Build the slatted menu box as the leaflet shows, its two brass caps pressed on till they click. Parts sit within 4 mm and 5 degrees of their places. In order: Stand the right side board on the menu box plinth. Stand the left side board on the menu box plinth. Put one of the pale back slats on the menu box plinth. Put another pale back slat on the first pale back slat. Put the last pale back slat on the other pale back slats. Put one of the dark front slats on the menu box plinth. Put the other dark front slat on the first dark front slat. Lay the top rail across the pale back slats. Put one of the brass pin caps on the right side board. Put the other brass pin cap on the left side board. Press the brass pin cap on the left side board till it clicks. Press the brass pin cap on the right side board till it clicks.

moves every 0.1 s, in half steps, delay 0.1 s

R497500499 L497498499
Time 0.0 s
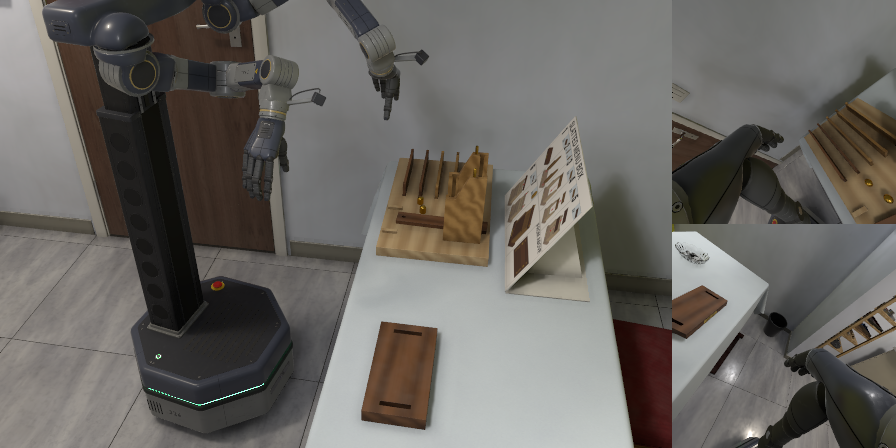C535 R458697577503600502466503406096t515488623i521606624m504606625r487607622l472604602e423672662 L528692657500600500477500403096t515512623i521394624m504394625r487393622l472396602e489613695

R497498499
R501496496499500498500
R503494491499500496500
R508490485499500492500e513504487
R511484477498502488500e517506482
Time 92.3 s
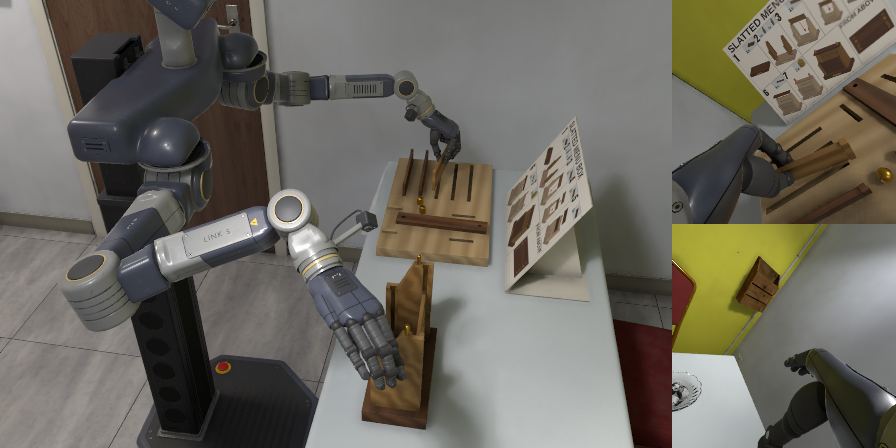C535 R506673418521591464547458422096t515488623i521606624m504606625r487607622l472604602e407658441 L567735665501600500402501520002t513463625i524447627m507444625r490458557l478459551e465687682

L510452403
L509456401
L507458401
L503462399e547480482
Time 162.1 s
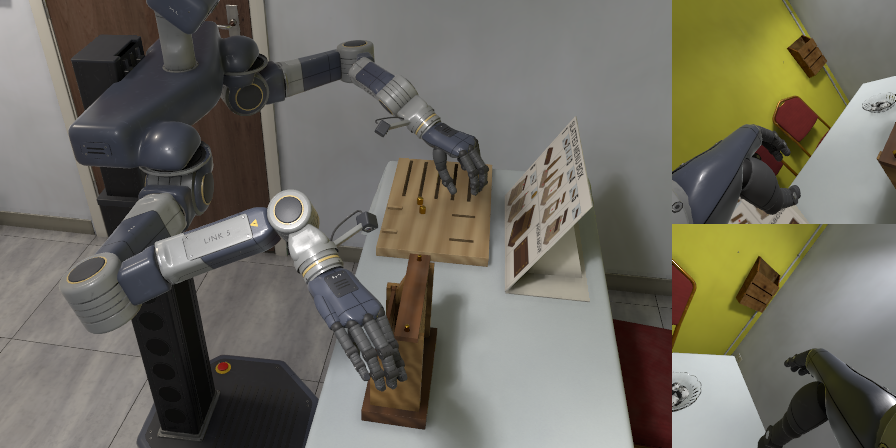C535 R506673417521591464547458422096t515488623i521606624m504606625r487607622l472604602e407658441 L560686552530590470435543563043t515482624i524424626m507424625r490460566l478461560e502660658

L523524604501518490500
L519528603503518492500e441518565
L515532601505516494500
L507540600508514495500
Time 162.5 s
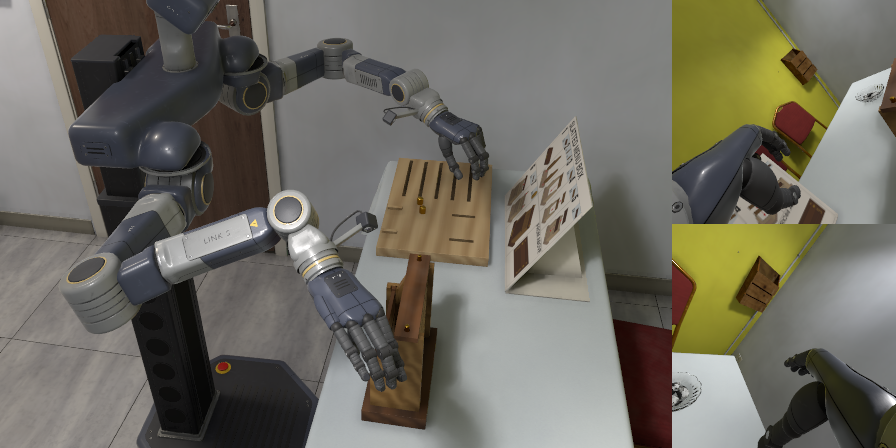C535 R506673417521591464547458422096t515488623i521606624m504606625r487607622l472604602e408658441 L565692574532589468447545571043t515482624i524424626m507424625r490460566l478461560e490666673

L498544597510512495500
L494548593512510497500e450548526
L488552591516508499500e454534522
L481556586518506500500e456526520
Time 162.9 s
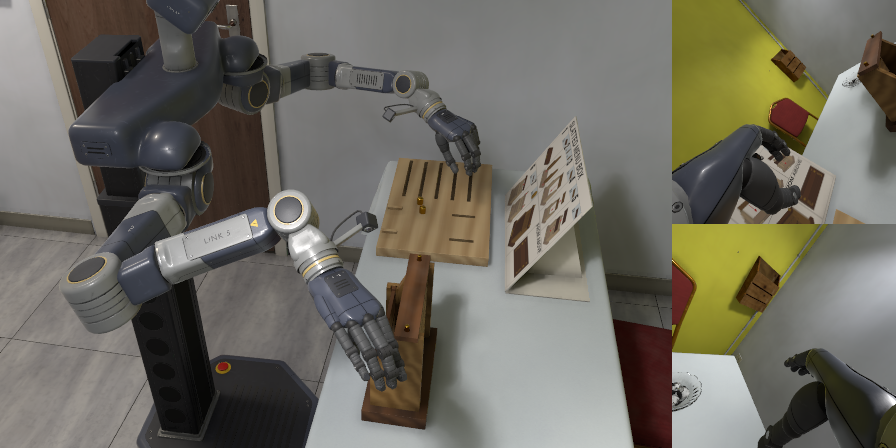C535 R506673417521591464547458422096t515488623i521606624m504606625r487607622l472604602e408658441 L564703595532591473453540579043t515482624i524424626m507424625r490460566l478461560e478677680

L477560582518504502500e456518520
L473564579518500504500e456510520
L468566575521498506500
L464568569523498506500
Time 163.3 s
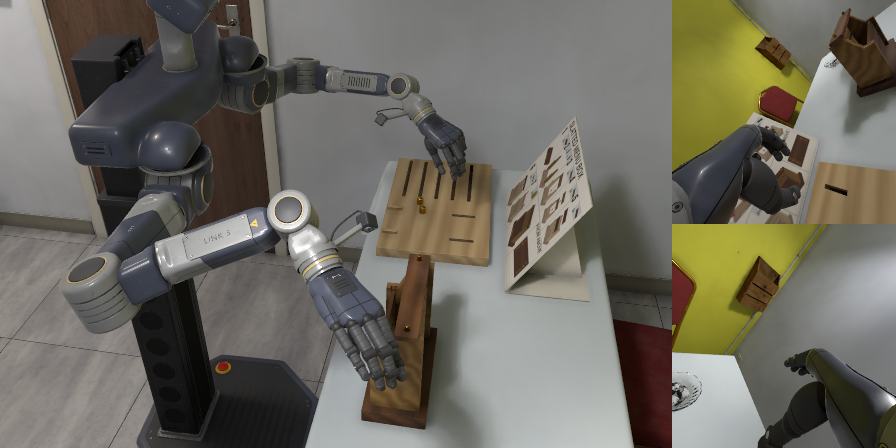C535 R506673418521591464547458422096t515488623i521606624m504606625r487607622l472604602e408658441 L559717613530594486453528584043t515482624i524424626m507424625r490460566l478461560e468681684

L461570564525496508500
L459574558525492508500e467490515
L458574552525492508500e471488513
L464570543521492506500e479494508
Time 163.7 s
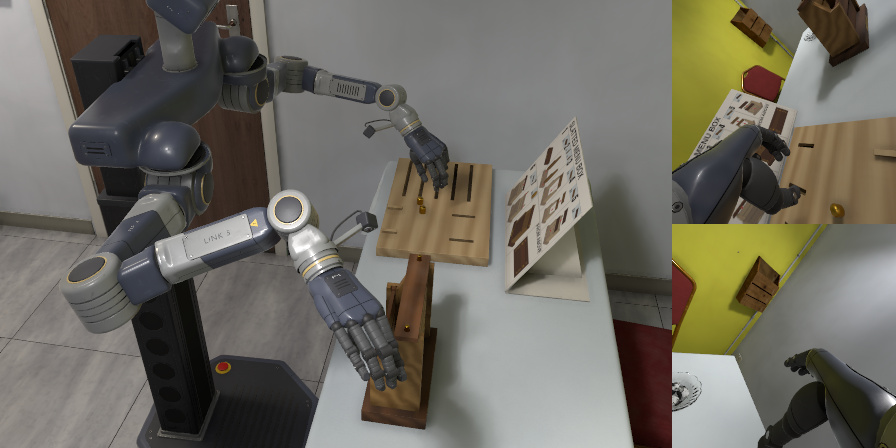C535 R506673417521591464547458422096t515488623i521606624m504606625r487607622l472604602e408658441 L550733627525597504448509585043t515482624i524424626m507424625r490460566l478461560e460680687

L471562533517494507500
L482544522510496505500
L493526511506498501500
L496514504
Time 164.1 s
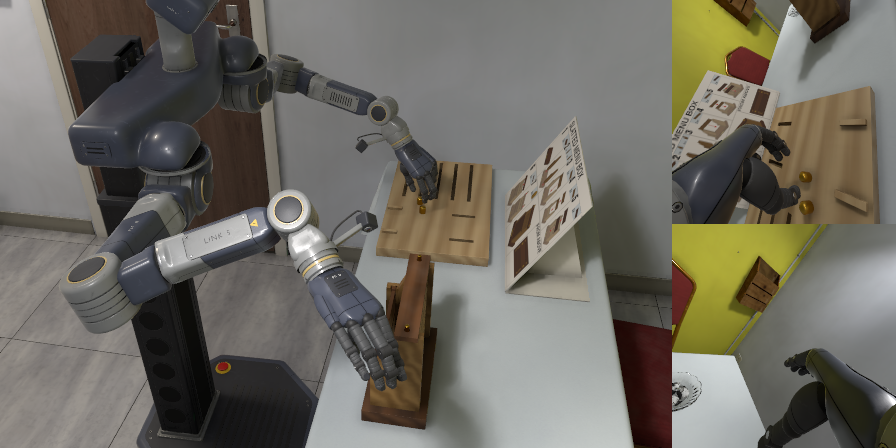C535 R506673418521591464547458422096t515488623i521606624m504606625r487607622l472604602e408658441 L546744632522597514445500584043t515482624i524424626m507424625r490460566l478461560e458681688

hold
hold
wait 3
L500498498
hold
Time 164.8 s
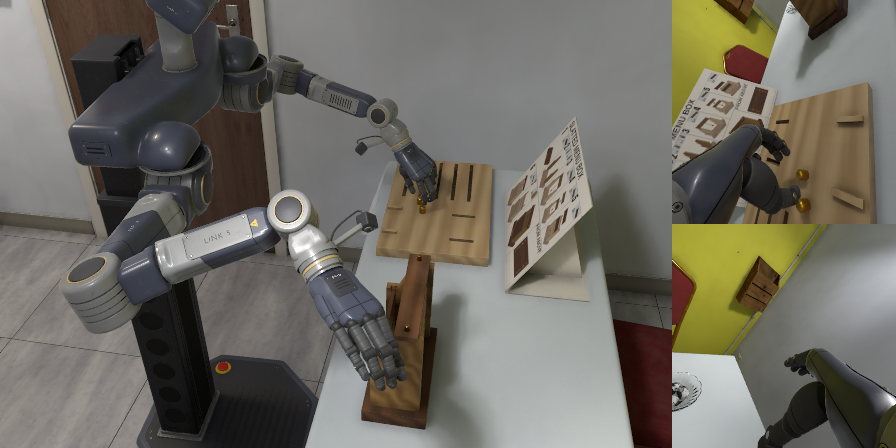C535 R506673418521591464547458422096t515488623i521606624m504606625r487607622l472604602e408658441 L546745632522597514445500584043t515482624i524424626m507424625r490460566l478461560e458681688

hold
hold
L500508502500498500500t500495500i500506500m500505500
L502520502
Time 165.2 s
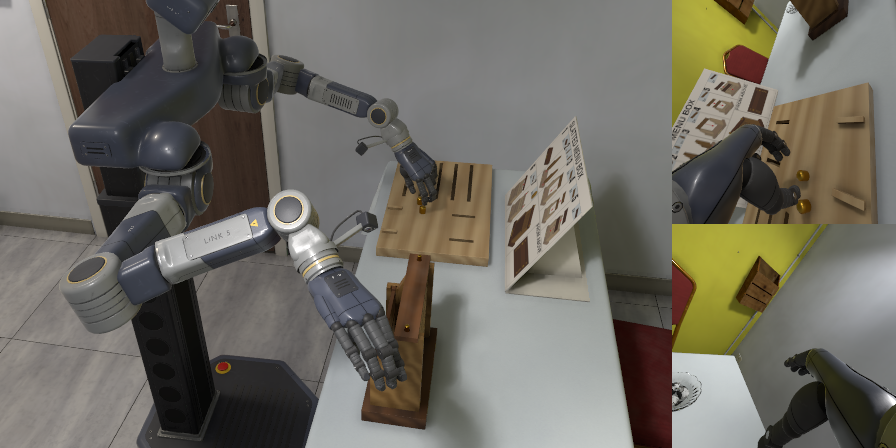C535 R506673417521591464547458422096t515488623i521606624m504606625r487607622l472604602e408658441 L546745632522597514445500583041t515482624i524425626m507425625r490460566l478461560e458681687

L504536504t500495500i500506500m500505500
L506544505t500496500i500506500m500505500e509522489
L506538505t500496500i500506500m500505500e509516491
L505526506t500496500i500506500m500505500
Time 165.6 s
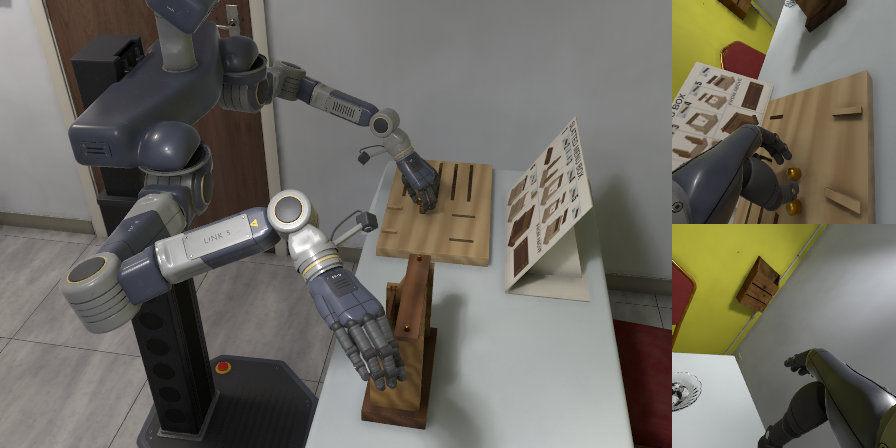C535 R506673417521591464547458422096t515488623i521606624m504606625r487607622l472604602e408658441 L548754633521597514445500583027t515476624i524434626m507432625r490460566l478461560e459685686

Lt500496500i500506500m500505500
Lt500495500i500506500m500505500
L498498500t500495500i500506500m500505500
Lt500495500i500506500m500505500
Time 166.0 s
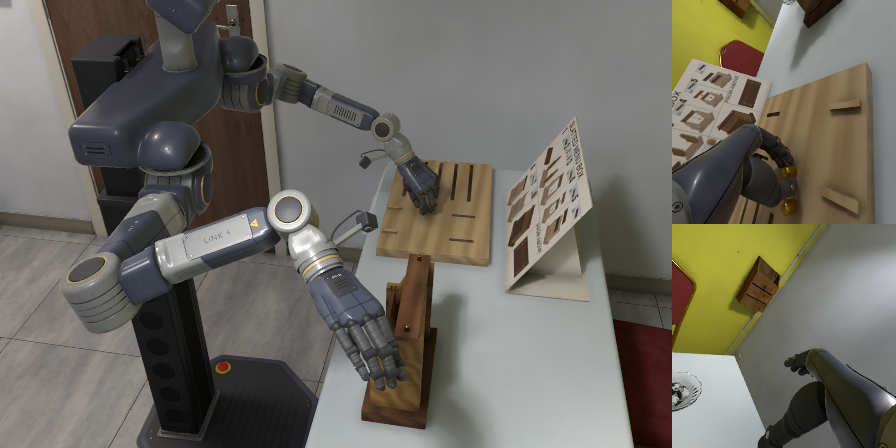C535 R506673417521591464547458422096t515488623i521606624m504606625r487607622l472604602e408658441 L548755633521597514445500583015t515470625i524441626m507438625r490460566l478461560e459686685

Lt500495500i500507500m500505500
Lt499500500i500502499m500503500
Lt500493498i499504498m499503498r500500499l500500499
Lt501485495i498506497m499505497r500500497l501500497
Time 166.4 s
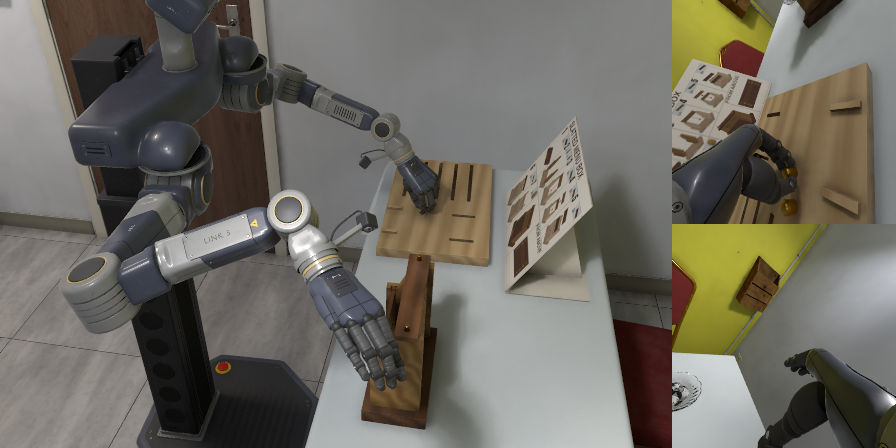C535 R506673417521591464547458422096t515488623i521606624m504606625r487607622l472604602e408658441 L548755633521597514445500583012t515470625i524444626m506441626r490460566l478461560e459686685

Lt502480493i498508497m499507496
Lt502482494r500500497l501499497
Li498509497m500509497r500500497l501500497
Lm500509496l501500498
